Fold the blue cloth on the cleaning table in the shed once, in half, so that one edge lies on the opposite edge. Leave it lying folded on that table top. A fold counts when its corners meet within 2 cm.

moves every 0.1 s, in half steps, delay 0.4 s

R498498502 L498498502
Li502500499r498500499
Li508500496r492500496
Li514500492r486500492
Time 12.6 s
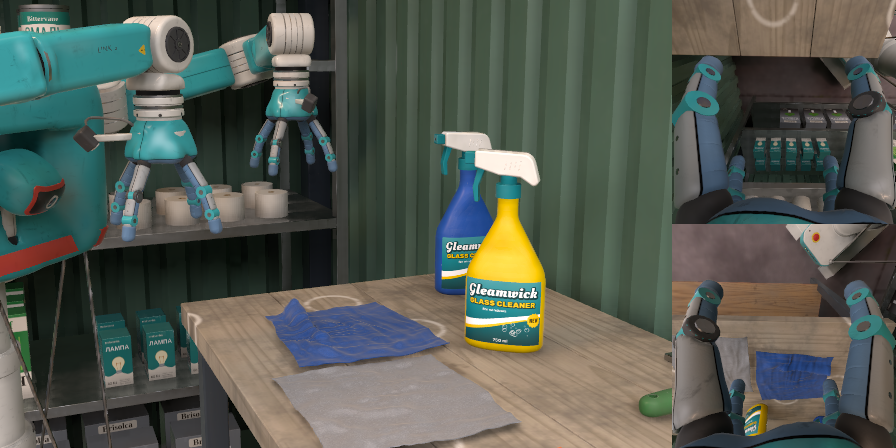C512 R447552499499600500538500592126t500427623i572500623m500572623r428500623e404507441 L482545593500600499462500408126t500573623i573500623m500427623r427500623e456504660

Li519500488r481500488
Li515500491r485500491
Li511500492r489500492
L498496500
Li503500497r497500497
Lt500499500m500501500
L498502491500496500500t500491500m500509500
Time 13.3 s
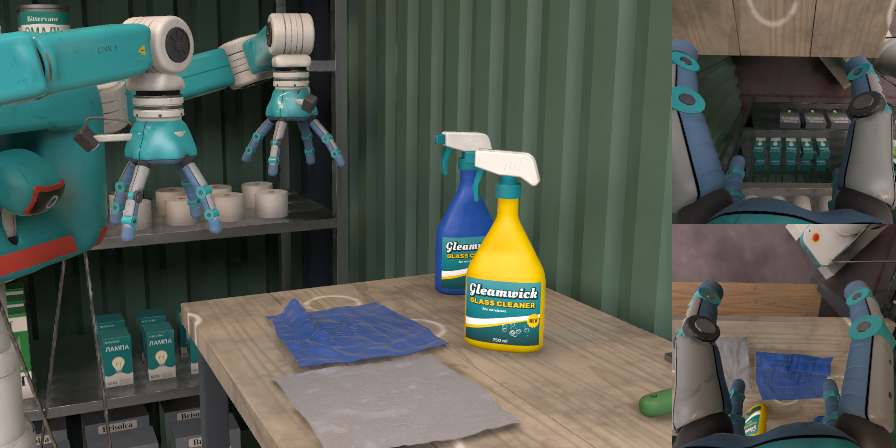C512 R447552499499600500538500592126t500427623i572500623m500572623r428500623e404507441 L482545593500600499462500408126t500573623i590500613m500427623r410500613e456504660

L497508475500492500500t500488500m500512500
L497514456500488500500t500489500m500511500
L494522441500482500500t500492500m500511500
L493526435500480500500t500494500m500511500
R498496500 L493528435500480498500t500495500m500511500
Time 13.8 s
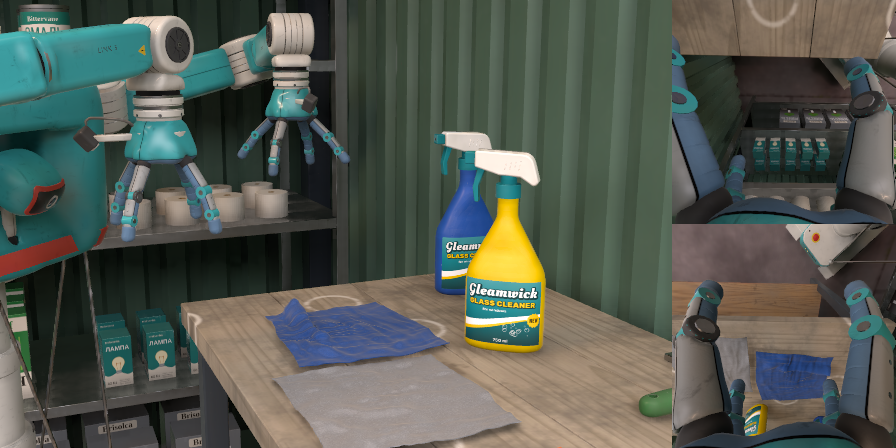C512 R447552499499600500538500592126t500427623i572500623m500572623r428500623e404507441 L482546592500600499463499407126t500570623i596500608m500430623r404500608e457504659

L493532437500480498500t500495500m500511500
L493534437500480500500t500494500m500511500
L495534440500480500500t500493500m500511500
L495536440498480500500t500492500m500512500
L494538441498482500500t500492500m500512500
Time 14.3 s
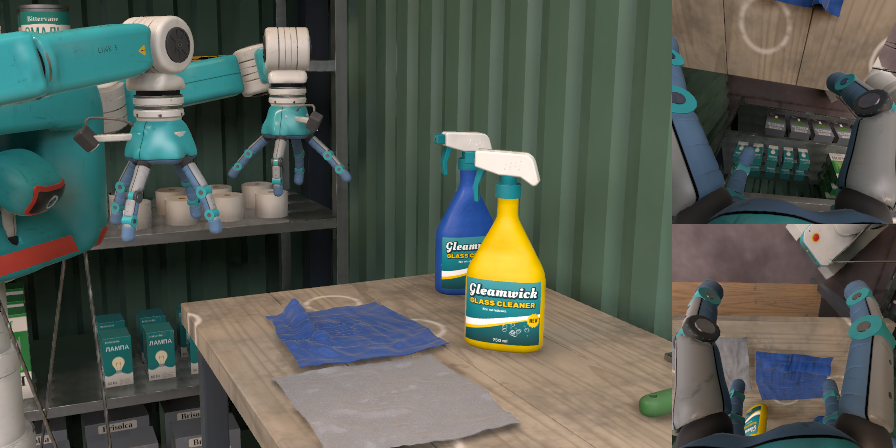C512 R447552499499600500538500592126t500427623i572500623m500572623r428500623e404507441 L481552577500600500478500402094t500556624i596500608m500448624r404500608e465508647

L494540443500482500500t500492500m500512500
L494542443500482498500t500491500m500513500
L494546443500484498500t500488500m500512500
L495548448500484500500t500487499m500506499
L494548450498484500500t500487499m500505499
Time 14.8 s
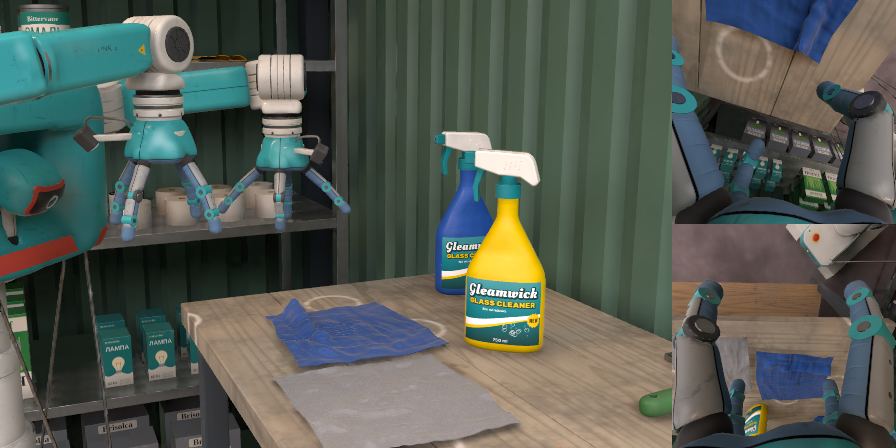C512 R447552499499600500538500592126t500427623i572500623m500572623r428500623e404507441 L480563560500600500497500400068t500545624i596500608m500464624r404500608e471515632

L493544456498486500500t500494499m500503499
L494540462500488500500t500494498i499500501m500513496r501500501
L496532471500490500500t500497500i500500501m500501500r500500501
L498522481500494498500t500497501
L498512489498496498500t500498501
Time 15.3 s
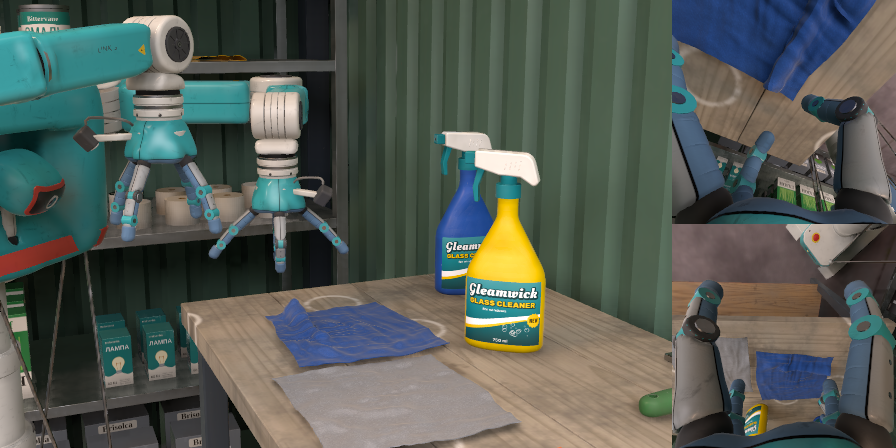C512 R447552499499600500538500592126t500427623i572500623m500572623r428500623e404507441 L479576544500600500513500401037t500528623i596500608m500477623r404500608e474522617

L497502495498498500500t500498499m500503499
Lt500490495i497500503m500515493r503500503
Lt500499500i500500499m500499500r500500499
hold
Lt500504503i501500499m500491504r499500499
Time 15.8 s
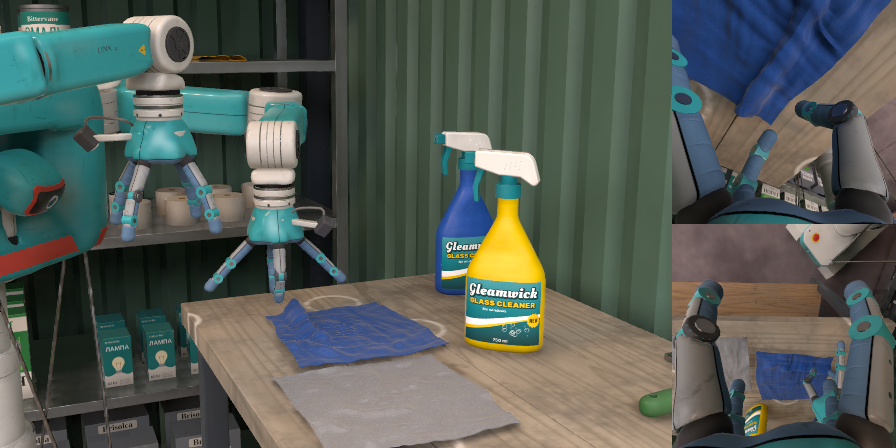C512 R447552499499600500538500592126t500427623i572500623m500572623r428500623e404507441 L479585537500600500521500402028t500523623i596500609m500481623r404500609e473527609

hold
L498494502i502500498r498500498
Li503500497r497500497
hold
hold
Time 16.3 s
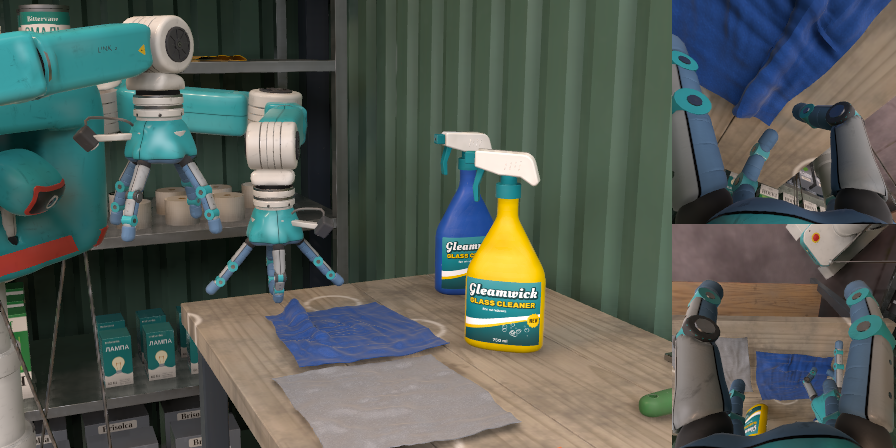C512 R447552499499600500538500592126t500427623i572500623m500572623r428500623e404507441 L479585537500600500521500402025t500520623i594500611m500482622r406500611e473527609

L500512502
L500530502
L500540502
L500542502
L500538502
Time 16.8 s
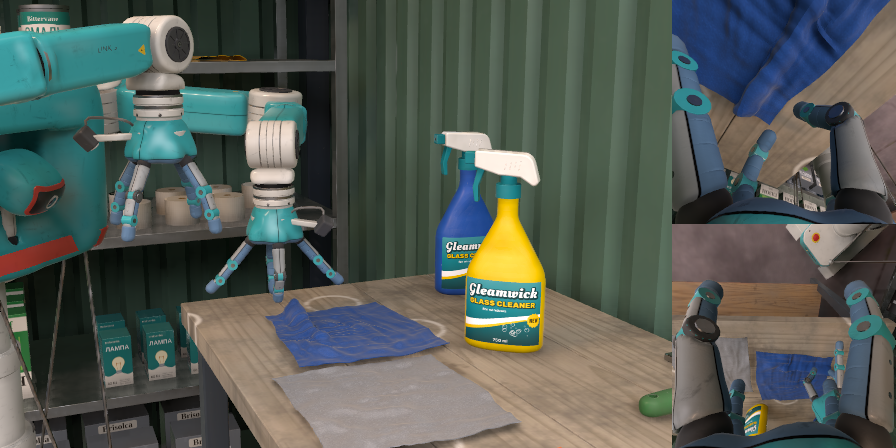C512 R447552499499600500538500592126t500427623i572500623m500572623r428500623e404507441 L478584537500600500521500402027t500521623i594500611m500480623r406500611e473527609

L500528502
L498518502
L498516502
Lm500499501
Lt500502501m500498501
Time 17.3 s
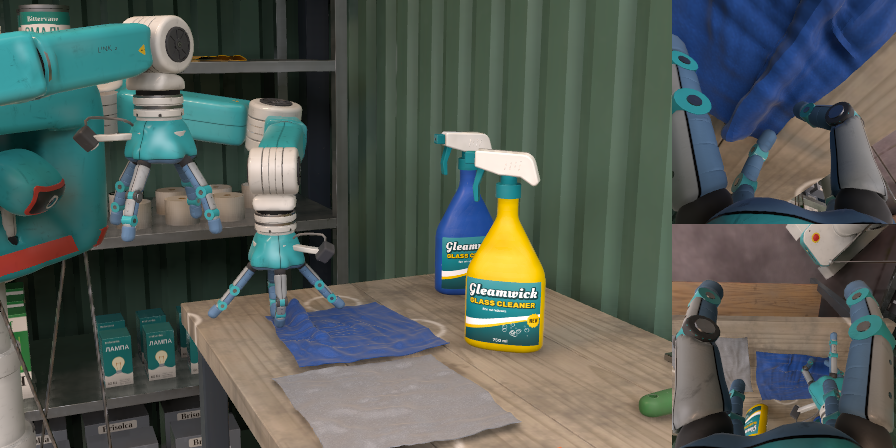C512 R447552499499600500538500592126t500427623i572500623m500572623r428500623e404507441 L479595537500600500521500402027t500521623i594500611m500480623r406500611e473533609

hold
hold
L488508499502494500500t500503502m500497502
L477502495502486500500t500500501i502500498m500501500r498500498e500496492
L461500492502482502500t500496499i500500499m500506498r500500499
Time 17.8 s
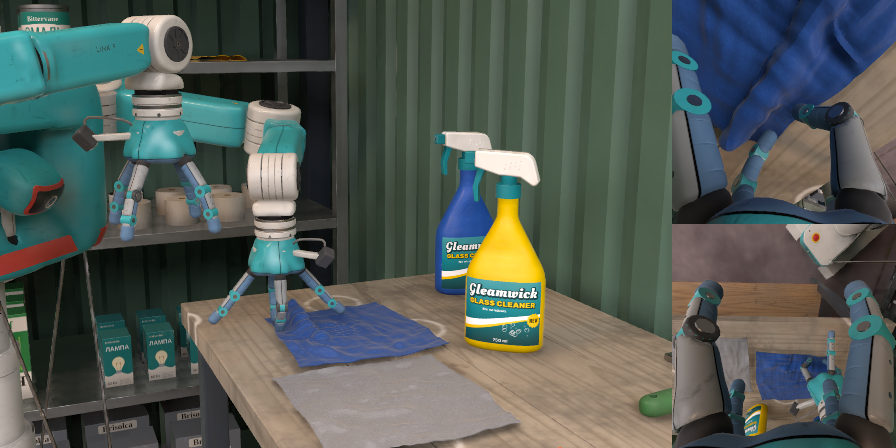C512 R446552499499600500538500592126t500427623i572500623m500572623r428500623e404507441 L479596537501600499521499402025t500519622i594500611m500481622r406500611e472533609

L452500494502482502500t500494498i497500502m500509497r503500502
L449500499502486500500t500497499i496500503m500506498r504500503
L451500502500490500500m500501500
L458498503500494500500t500502501i501500499m500498501r499500499
L468494507i504500497m500497502r496500497
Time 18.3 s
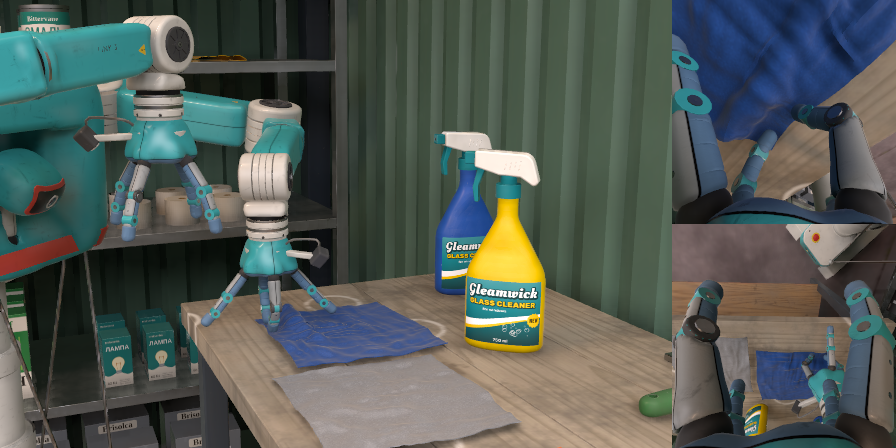C512 R447552499499600500538500592126t500427623i572500623m500572623r428500623e404507441 L475596536501600500530499404022t500517622i593500612m500482622r407500612e472533608

L482482506500498500500t500503502i505500496m500497502r495500496
L496464499i506500495r494500495
L509444477t500505501i506500495m500495501r494500495
L518436453m500495501
L527446430
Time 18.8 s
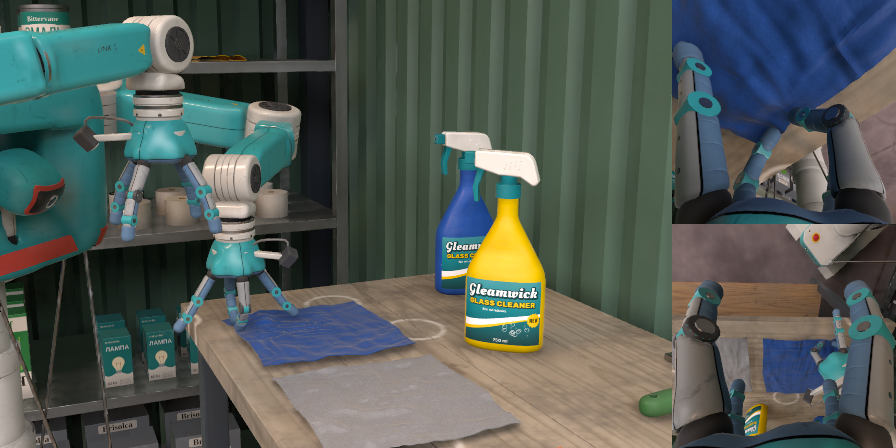C512 R447552499499600500538500592126t500427623i572500623m500572623r428500623e404507441 L464596536500600500537500407016t500515621i586500617m500486621r414500617e472534607

L534464417
L537482412500498500500
L535492413
L531500423
L526508434
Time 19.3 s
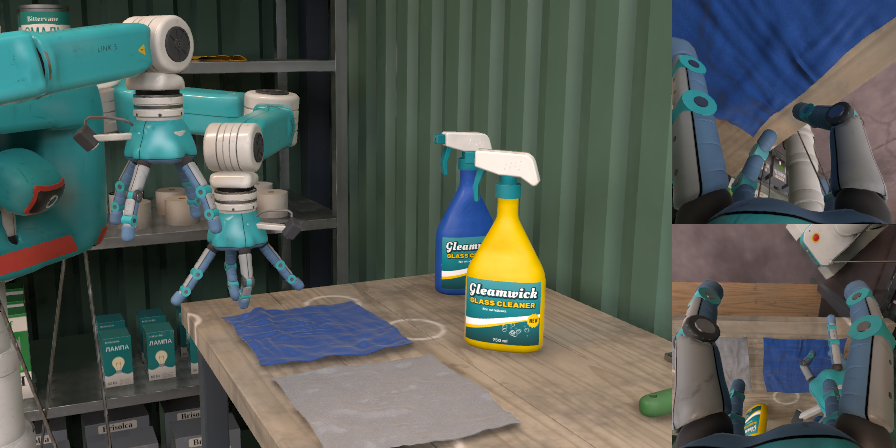C512 R447552499499600500538500592126t500427623i572500623m500572623r428500623e404507441 L467583527500600500538500408027t500520623i590500614m500480623r410500614e472527599

L521510451
L513508468
L507504485
L501500496
hold
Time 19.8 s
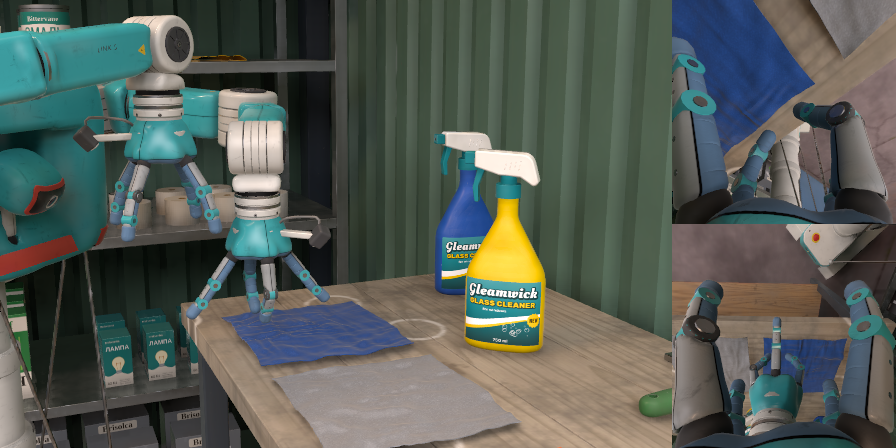C512 R447552499499600500538500592126t500427623i572500623m500572623r428500623e404507441 L476582505499600500539500408028t500521623i590500614m500479623r410500614e464526576

hold
L498512502500502500500
L496526501500504500500
L494536501500506500500
L496538501
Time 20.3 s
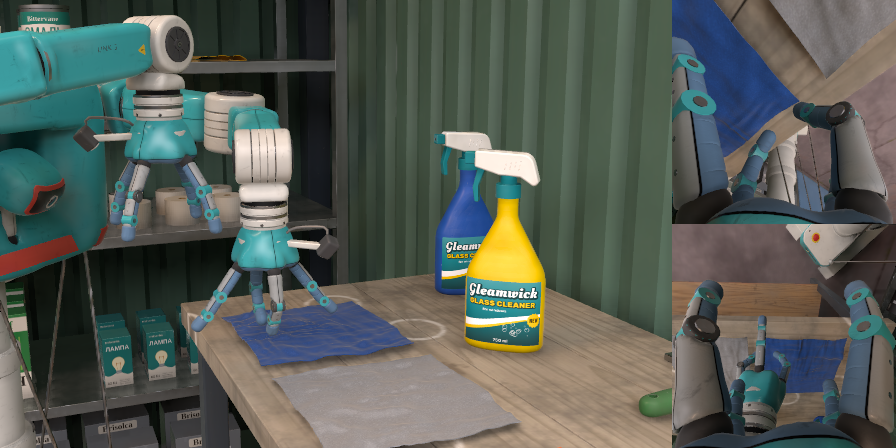C512 R447552499499600500538500592126t500427623i572500623m500572623r428500623e404507441 L478584500500600500539500408028t500521623i590500614m500479623r410500614e460527571

L498534502500502500500
L498524502
L498516502
L498510502
hold
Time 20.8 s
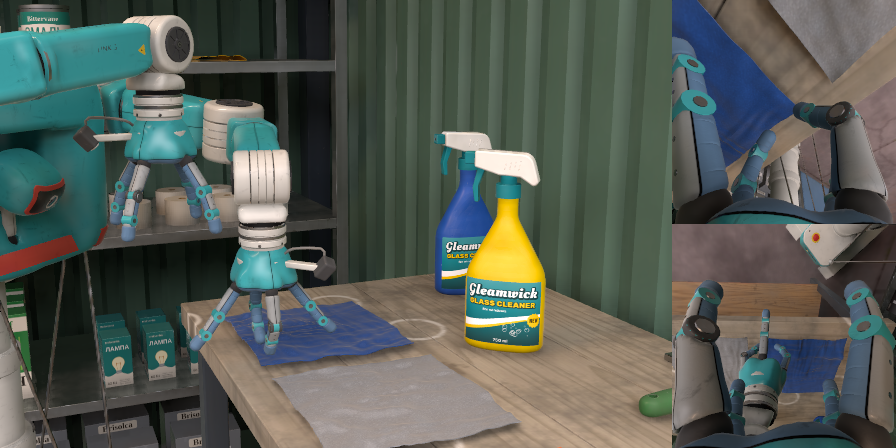C512 R447552499499600500538500592126t500427623i572500623m500572623r428500623e404507441 L477592500500600500536500407028t500521623i590500614m500479623r410500614e460531570

L498502500
hold
Lt500500501m500499501
Lt500497501i506500495m500502501r494500495
Lt500496501m500503501
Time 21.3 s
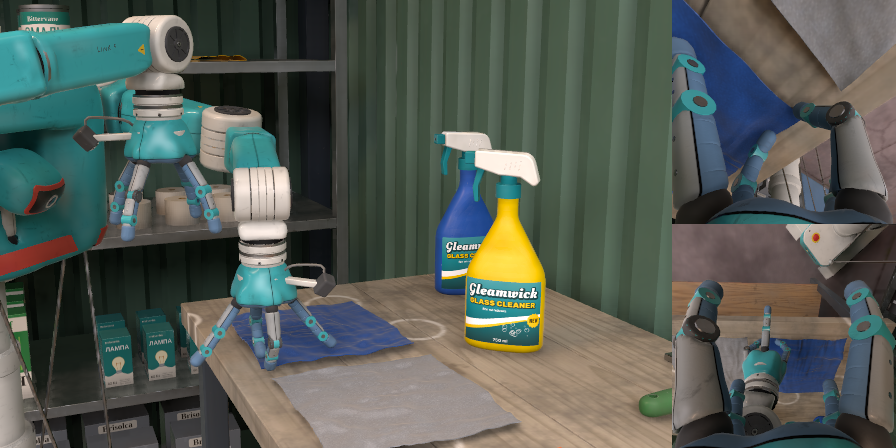C512 R446552499499600500538500592126t500427623i572500623m500572623r428500623e404507441 L477596501500600500535500406027t500521623i590500614m500480622r410500614e459533570

L498502502t500495500m500504500
Lt500494500i503500497m500505500
Lt500494499m500505500
Lt500495500
Lt500495500m500504500
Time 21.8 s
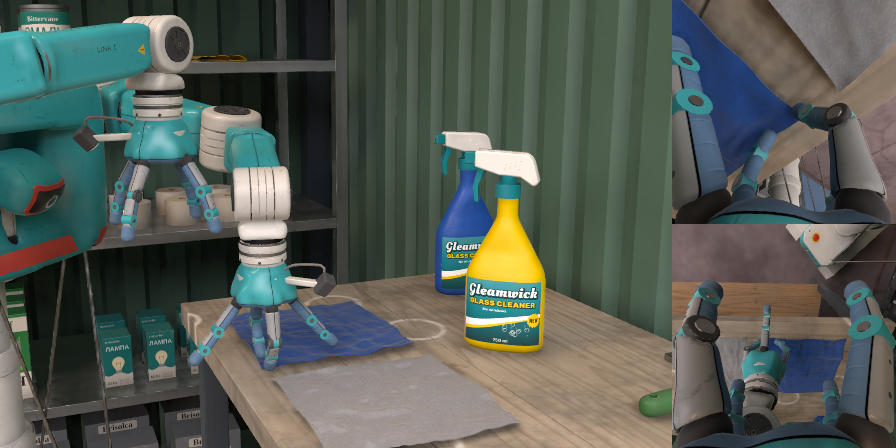C512 R446552499499600500538500592126t500427623i572500623m500572623r428500623e404507441 L477596500500600500535500407024t500519624i593500611m500481623r407500611e459533570

Lt500496500m500504500
Lt500495500
Lt500495500m500504501
Lt500495500m500504501
Lt500495500m500504501
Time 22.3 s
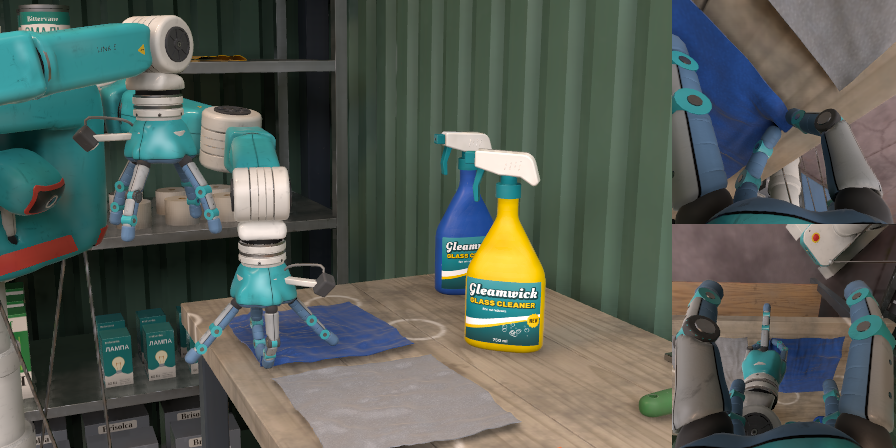C512 R446552499499600500538500592126t500427623i572500623m500572623r428500623e404507441 L477596500500600500535500406010t500511623i593500611m500487623r404500609e459533570

L500502502t500494500m500505500
Lt500493499m500501499
Lt500488493i502500498m500515491r501500500
Lt500479485i499500500m500529480r503500502
Lt500474478i497500502m500537469r505500505
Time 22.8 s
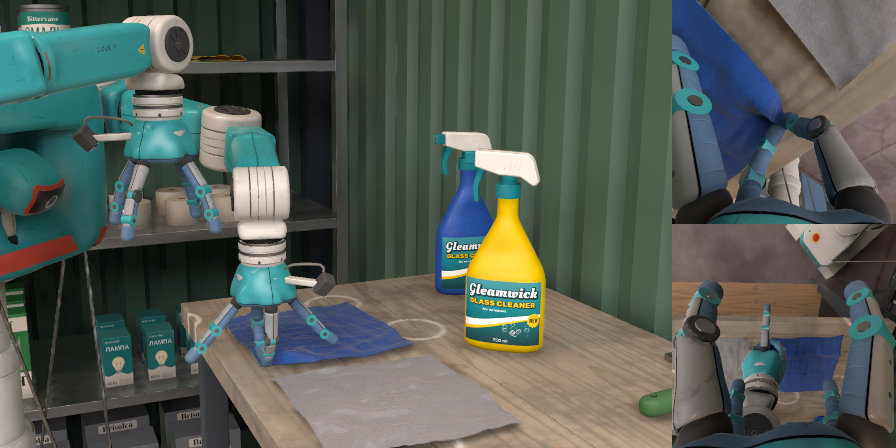C512 R446552499499600500538500592126t500427623i572500623m500572623r428500623e404507441 L477596500500600500535500406000t500506624i593500611m500492624r404500609e459533570

Li496500503r505500504
Li497500502r505500503
Li498500501r505500503
Lr505500504
Li501500499r506500503
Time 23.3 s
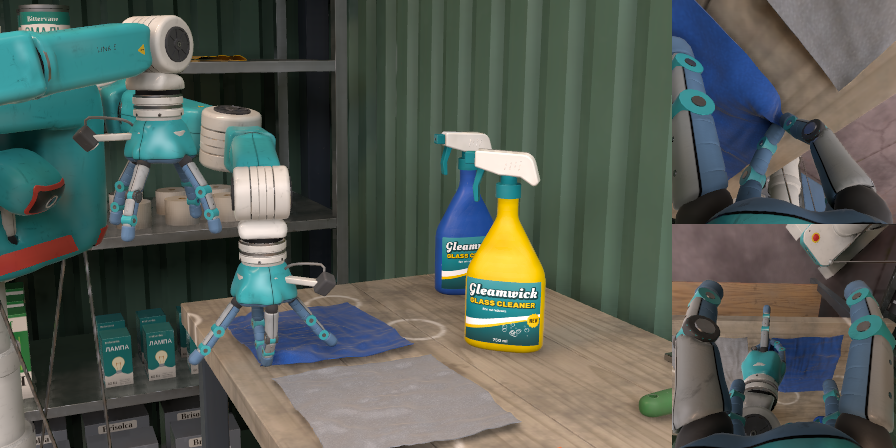C512 R446552499499600500538500592126t500427623i572500623m500572623r428500623e404507441 L477595500500600500535500406000t500504624i590500614m500492624r409500613e459533570

Lr506500503
Li503500498r504500502
Lr505500502
Lr505500502
L497502503i503500498
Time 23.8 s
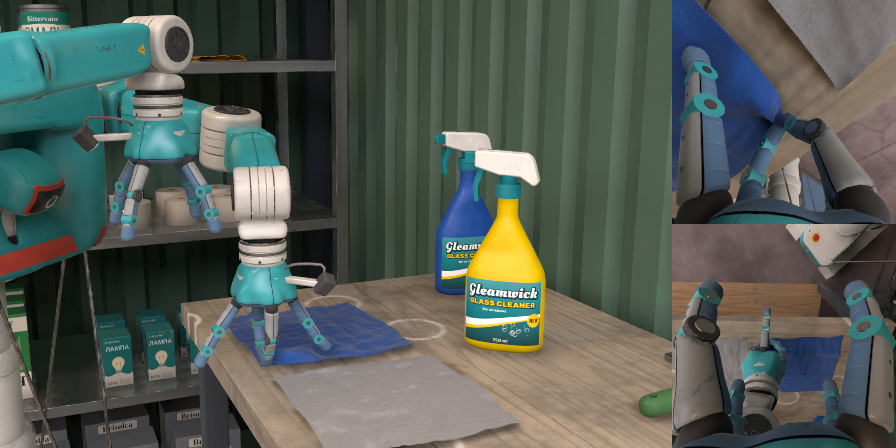C512 R446552499499600500538500592126t500427623i572500623m500572623r428500623e404507441 L477596500500600500535500406000t500504624i582500619m500492624r416500618e459533570

L496492507498500498500t500474480
L495478513497500497500
L491460523491500496500
L487446530485500495500
L484444537481500494500
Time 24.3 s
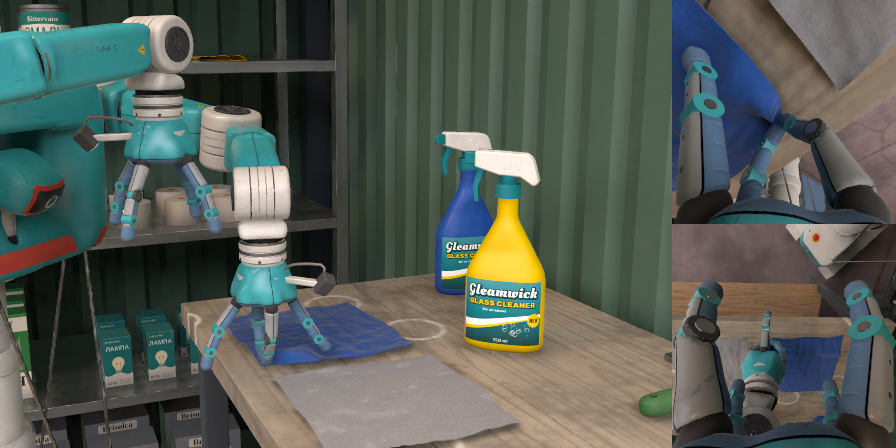C512 R446552499499600500538500592126t500427623i572500623m500572623r428500623e404507441 L477596500500600500535500406000t500503624i582500619m500492624r424500621e459533570

L483448543479500493500
L479454549477500493500
L479458551475500493500
L476464554475502491500
L476470556475502491500
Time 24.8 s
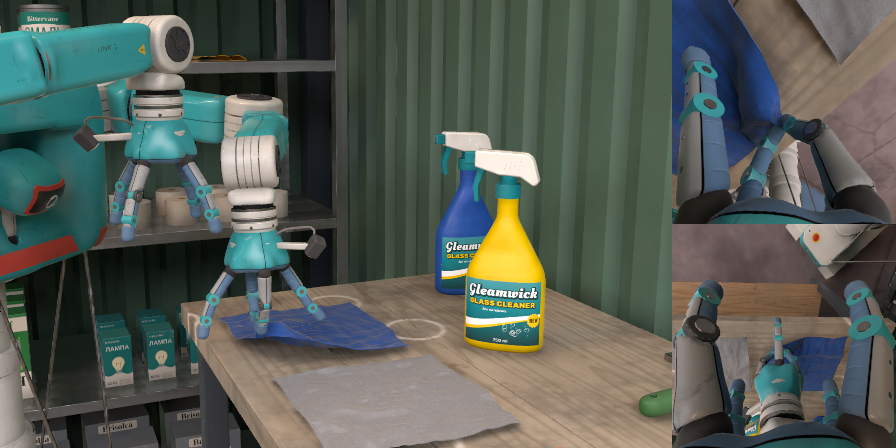C512 R447552499499600500538500592126t500427623i572500623m500572623r428500623e404507441 L475585507505599489535488407000t500503624i582500619m500493623r425500621e468528584

L475486558475500493500
L475502558477500493500
L479514549483500494500
L482514535489500496500
L490508518m500536469
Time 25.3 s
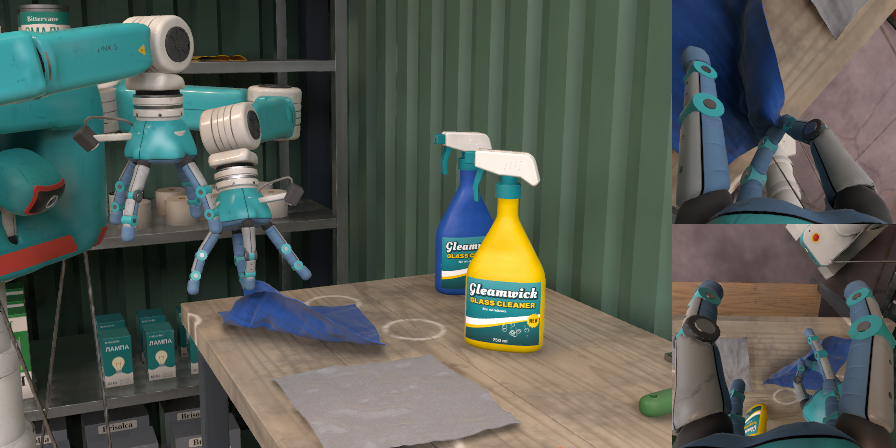C512 R447552499499600500538500592126t500427623i572500623m500572623r428500623e404507441 L470575520513593467533464412000t500502623i582500619m500493624r425500621e473525610

L496502507
hold
hold
hold
hold
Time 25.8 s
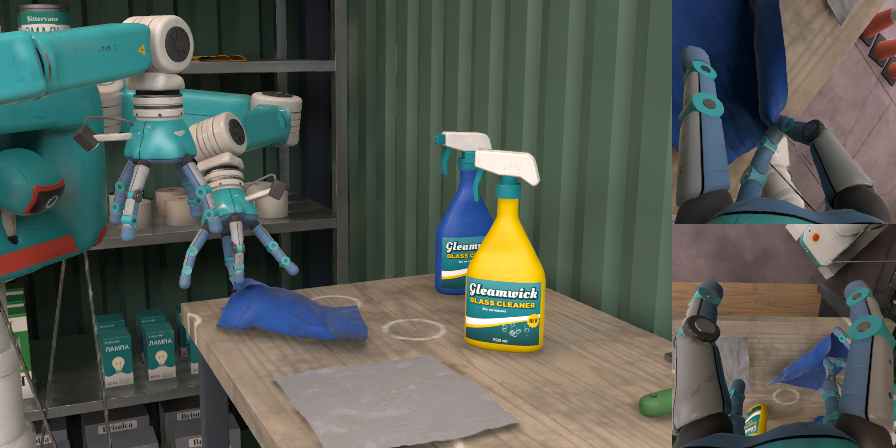C512 R447552499499600500538500592126t500427623i572500623m500572623r428500623e404507441 L466578531518587454531451419000t500500622i582500619m500491625r425500621e472530626

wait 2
L497498503
L492504517498500500500
L487510532496500499500
L484516546496500499500
L481520551496500499500
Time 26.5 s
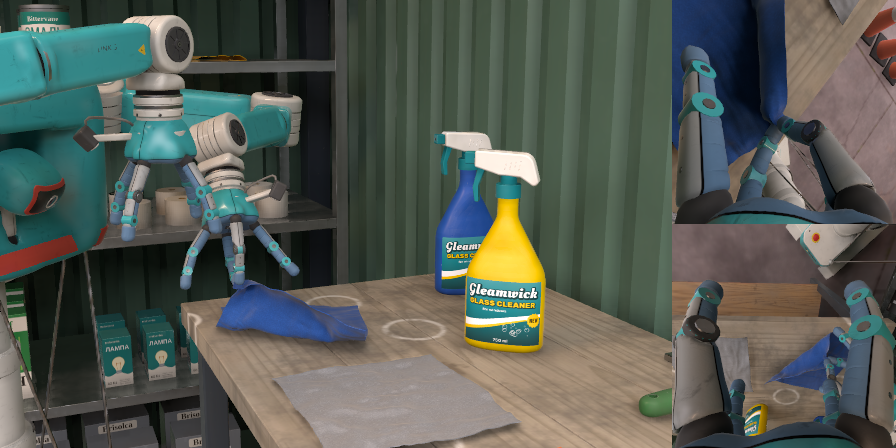C512 R447552499499600500538500592126t500427623i572500623m500572623r428500623e404507441 L466578531517587454531451418000t500500622i583500619m500491625r425500621e472530626

L481522551
L481524551498500500500
L479526551
L479526549498500500500
L485522542
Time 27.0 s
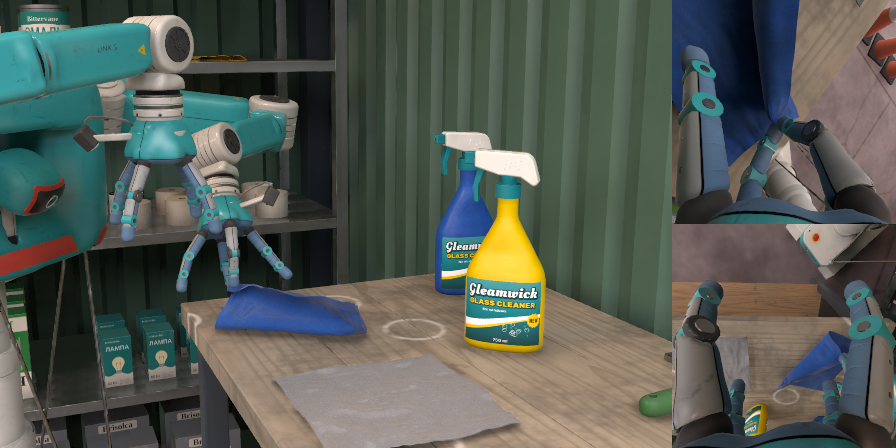C512 R447552499499600500538500592126t500427623i572500623m500572623r428500623e404507441 L462582541518586452530448420000t500500622i583500619m500491625r425500621e470532636

L487518532
L491514523
L493508515
L496504509
hold
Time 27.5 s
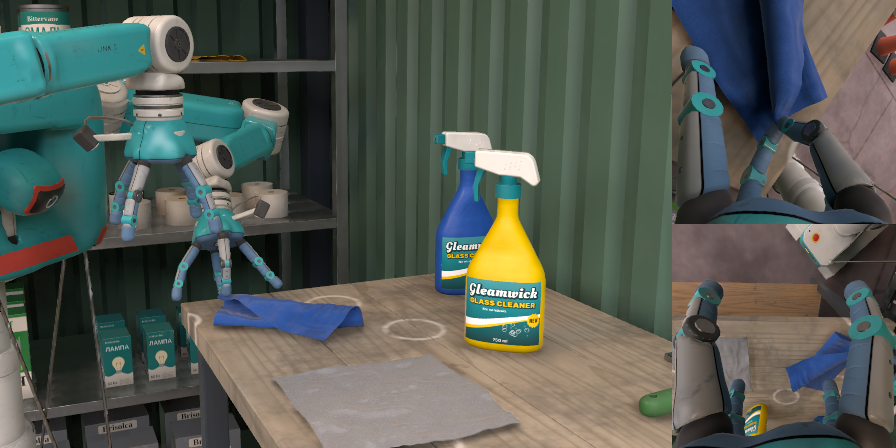C512 R447552499499600500538500592126t500427623i572500623m500572623r428500623e404507441 L458590554519585451530447421000t500500622i583500619m500491625r425500621e464535650

hold
hold
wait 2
Lm500537468
hold
hold
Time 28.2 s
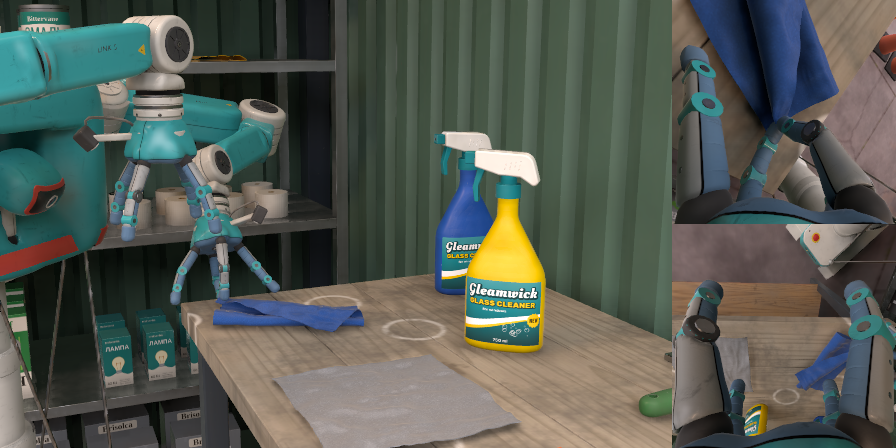C512 R447552499499600500538500592126t500427623i572500623m500572623r428500623e404507441 L457592557518585451530447421000t500500622i583500619m500491625r425500621e462536653

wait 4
Lt500478482i502500498
Lt500487489i504500497m500527479r495500498
Lt500506497i506500496m500506492r487500493
Lt500519501i511500492m500490498r484500490
Lt500520502i511500492m500486499r486500491
Lt500519502i506500495m500485501r489500492
Lt500507501i503500497m500492501r494500495
Lt500501500i504500496m500498501
Lr499500499
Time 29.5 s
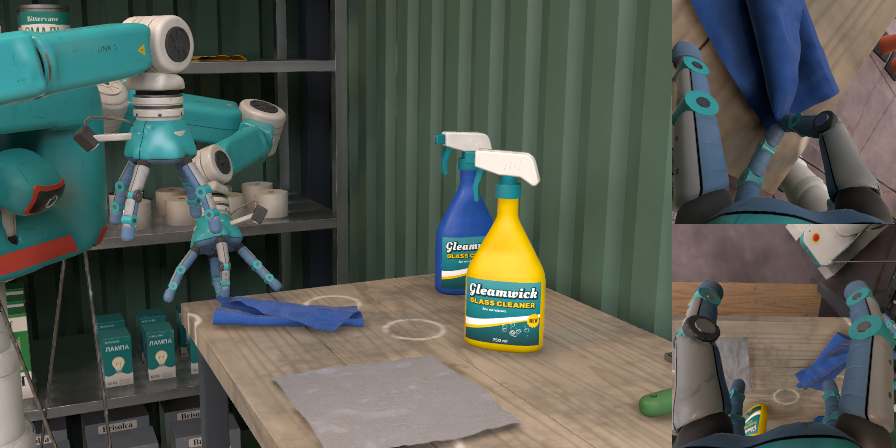C512 R447552499499600500538500592126t500427623i572500623m500572623r428500623e404507441 L457592557518585451530447421008t500511622i589500615m500489621r412500615e462536653

hold
Lt500499500
hold
L498496502
L495496513502500500500
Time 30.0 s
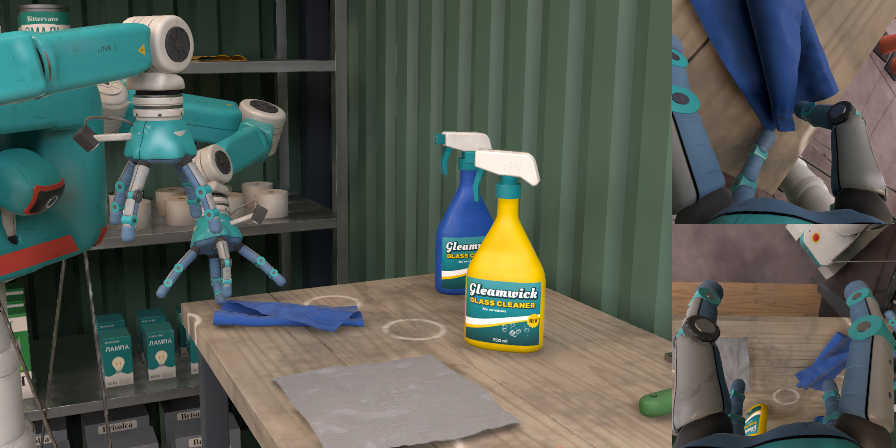C512 R447552499499600500538500592126t500427623i572500623m500572623r428500623e404507441 L457592557518585451530447421029t500521623i595500609m500479623r404500608e462536653

L491492525508500502500
L487474530519500506500
L491458525527502510500
L502456509531504509500
L519462490531510507500e533456444
L541474464526520503500
L559484445520528500500
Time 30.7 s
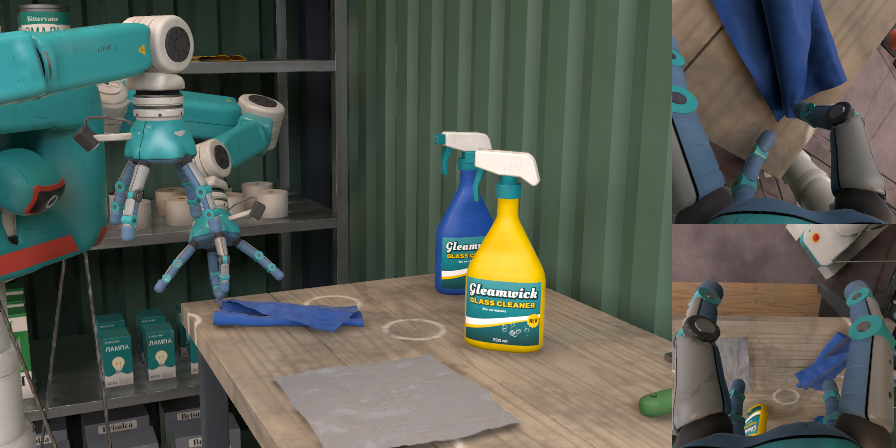C512 R447552499499600500538500592126t500427623i572500623m500572623r428500623e404507441 L455590561517589457531454417028t500521623i596500608m500479623r404500608e462532654

L566490439517532497500
L568494439513532497500
L568496439513534499500
L568496439513534499500
L568500439515534499500
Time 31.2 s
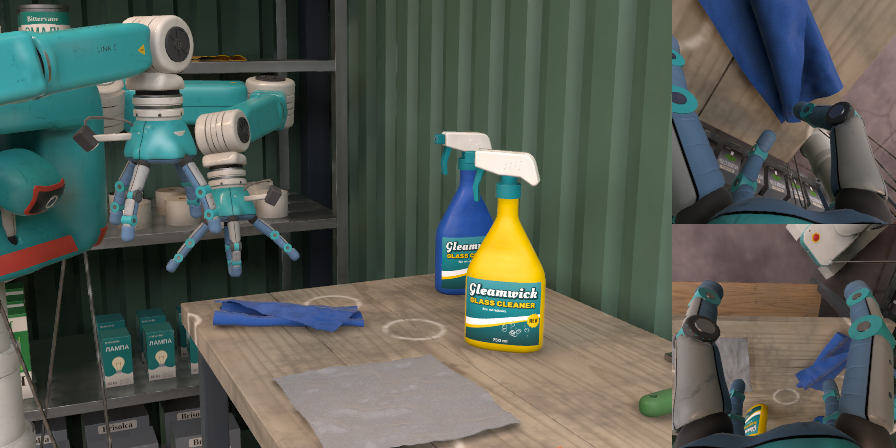C512 R447552499499600500538500592126t500427623i572500623m500572623r428500623e404507441 L463582556508597479520478405028t500521623i596500608m500479623r404500608e470523639

L566506440516532501500
L558508447514528501500
L550508456510524500500
L538506467508518502500
L525504479506512501500
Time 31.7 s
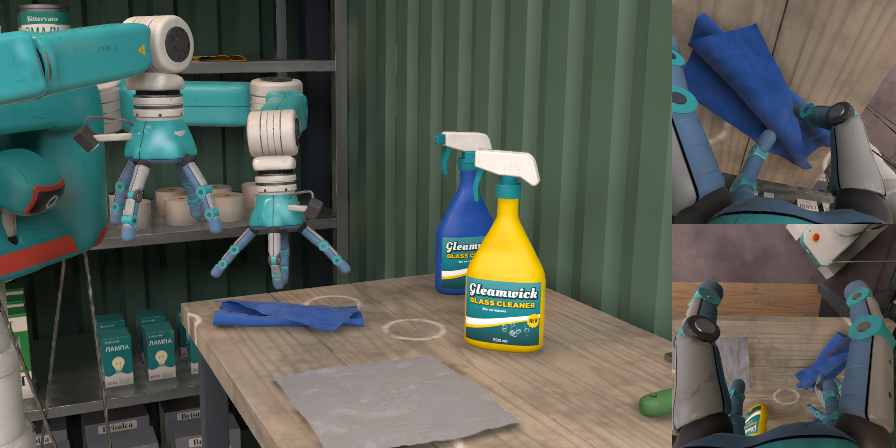C512 R447552499499600500538500592126t500427623i572500623m500572623r428500623e404507441 L482581539503599490489491401028t500521623i596500608m500479623r404500608e474523616

L512500490502506498500
hold
L500496500
hold
L500500500
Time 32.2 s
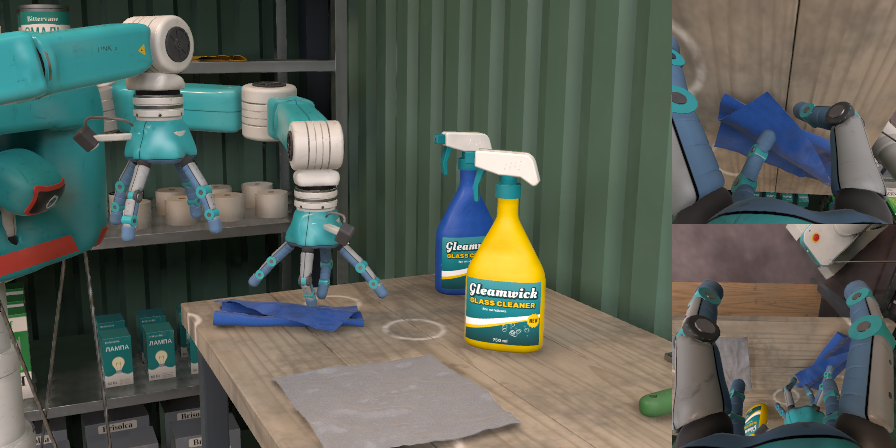C512 R447552499499600500538500592126t500427623i572500623m500572623r428500623e404507441 L494584528499600500469500405028t500521623i596500608m500479623r404500608e472524597

L502512502500498500500
L503526505500496500500
L503534505500494500500
L501538504
L500532502500498500500
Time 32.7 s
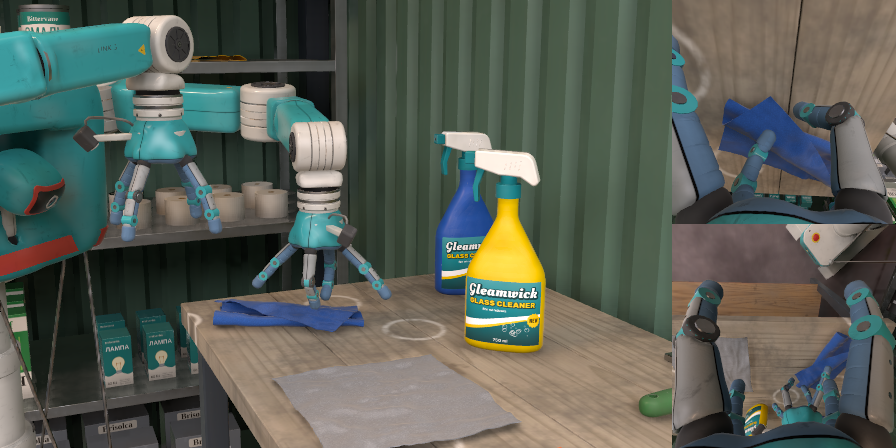C512 R447552499499600500538500592126t500427623i572500623m500572623r428500623e404507441 L495584528500600500468500405028t500521623i596500608m500479623r404500608e472524596

L500524502
L498516502
L498510502
L498504500
hold
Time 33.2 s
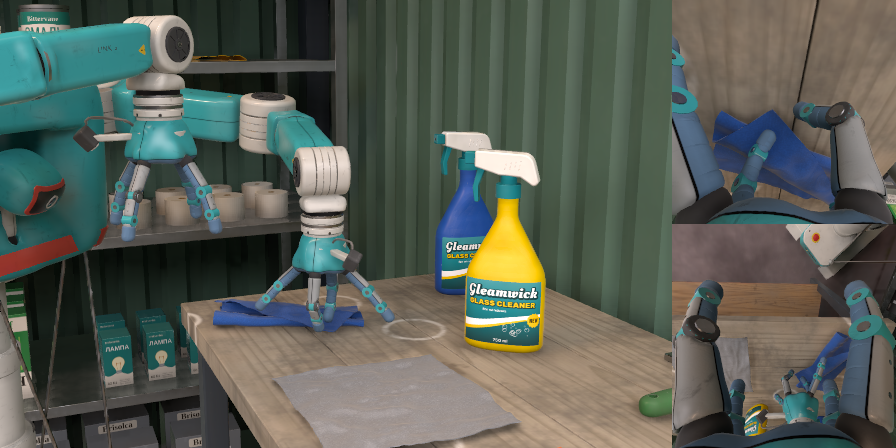C512 R447552499499600500538500592126t500427623i572500623m500572623r428500623e404507441 L496593529500600500472500404028t500521623i596500608m500479623r404500608e471529596

hold
L495502497
L492500490500502500500m500499501
L489498485500506500500
L487498483500506500500
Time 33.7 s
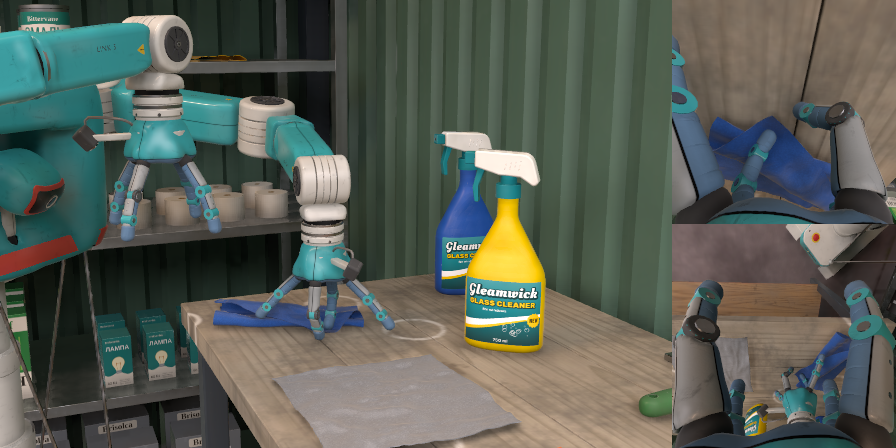C512 R446552499499600500538500592126t500427623i572500623m500572623r428500623e404507441 L496596529500600500472500404027t500520623i596500608m500480623r404500608e471531595

L489500485498506502500
L490498488m500499500
L493490492500502500500
L497482497
L501474506
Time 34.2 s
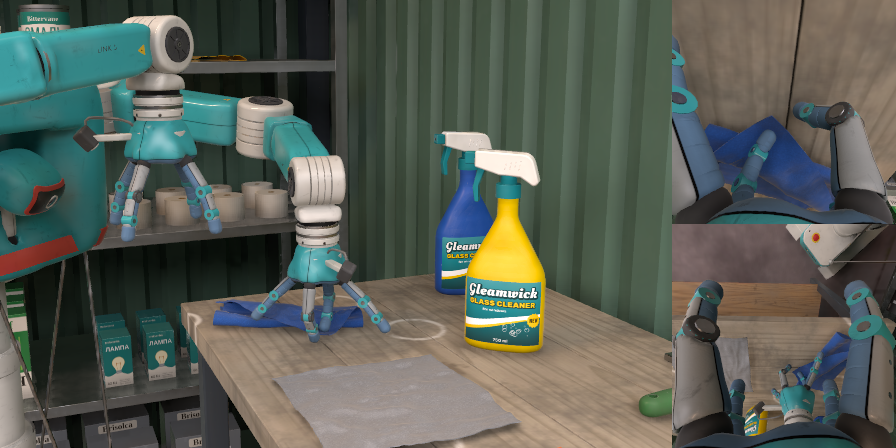C512 R447552499499600500538500592126t500427623i572500623m500572623r428500623e404507441 L494596525501600501469501405028t500520623i596500608m500479623r404500608e470531593

L503472515m500501500
L504478519500502500500
L506486522
L504494519500502500500
L503496515
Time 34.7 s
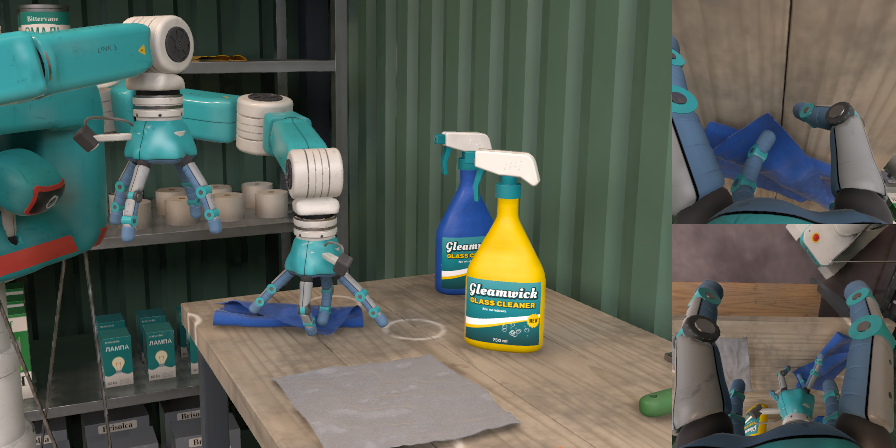C512 R447552499499600500538500592126t500427623i572500623m500572623r428500623e404507441 L494592525500600500467500406028t500521623i596500608m500479623r404500608e470529592

hold
hold
L498498502
hold
L500500502
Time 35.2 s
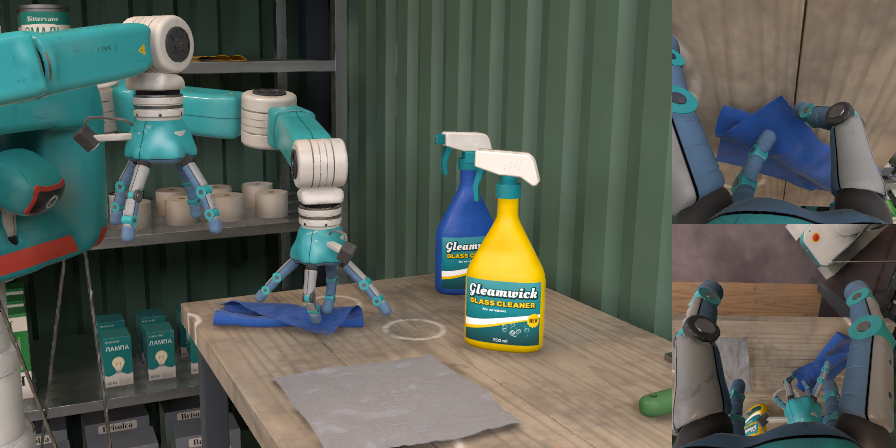C512 R447552499499600500538500592126t500427623i572500623m500572623r428500623e404507441 L495590530500600500466500406027t500521623i596500608m500480623r404500608e472527597

L500508500500498500500
L500520500500496500500
L500522502
L500518502
L498512500
L498508500
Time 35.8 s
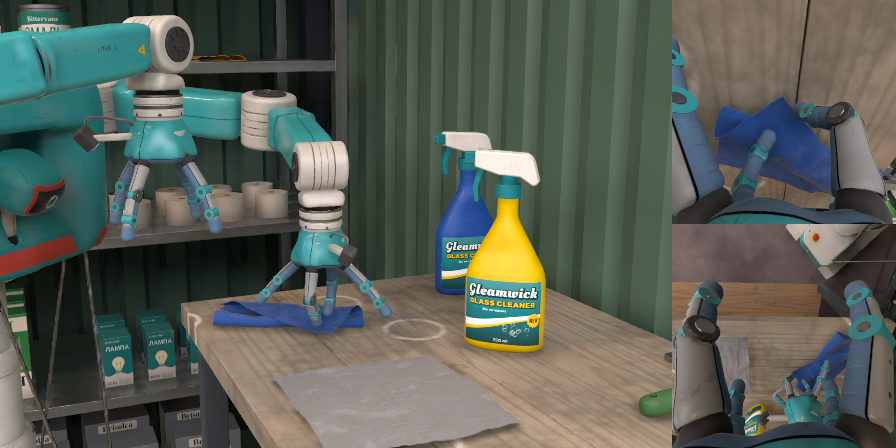C512 R447552499499600500538500592126t500427623i572500623m500572623r428500623e404507441 L495592530500600500467500406027t500521623i596500608m500480623r404500608e472528597

hold
Lm500499501
hold
hold
Lt500495500m500503501
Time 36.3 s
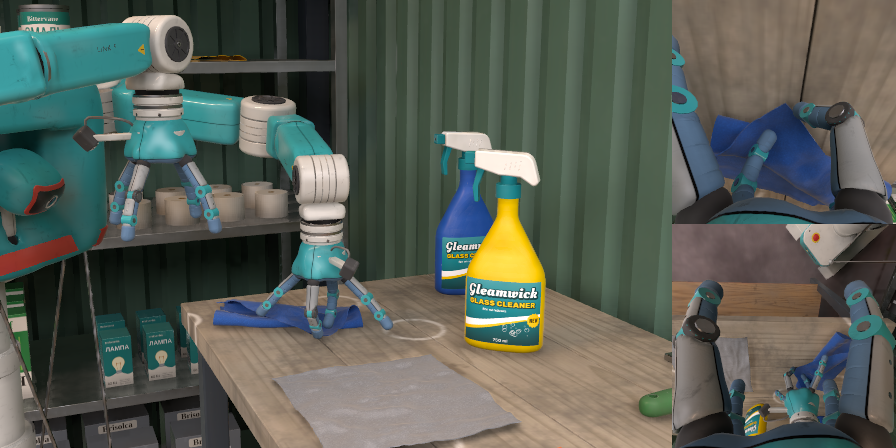C512 R446552499499600500538500592126t500427623i572500623m500572623r428500623e404507441 L496596530500600500467500405027t500521623i596500608m500480622r404500608e471530597

L498500502
Lt500495500m500504501
L500500502t500495500m500504500
Lt500495500m500504500
L499500504t500495500m500504500
Lt500495500m500504501
Lt500495500m500504501
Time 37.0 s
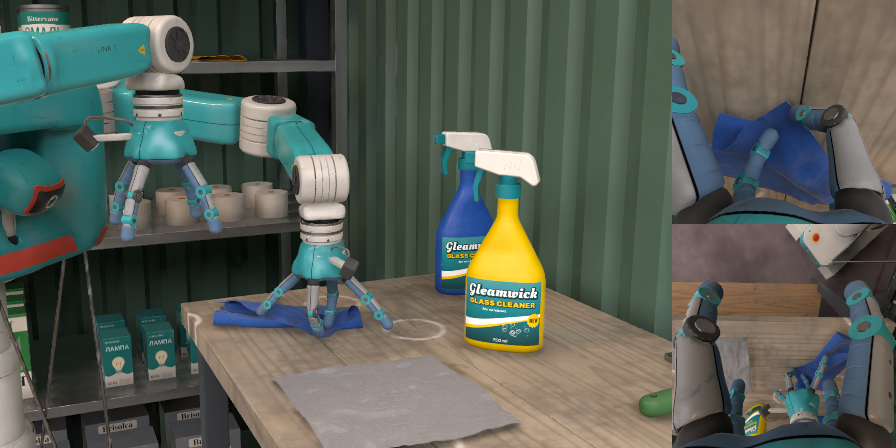C512 R447552499499600500538500592126t500427623i572500623m500572623r428500623e404507441 L496596530500600500467501405019t500516623i596500608m500483623r404500608e471530597

L498500502t500495500m500504501
Lt500495500m500505500
Lt500495500m500505500
L498500502t500495500m500505500
L497488503498500502500t500494499m500506501
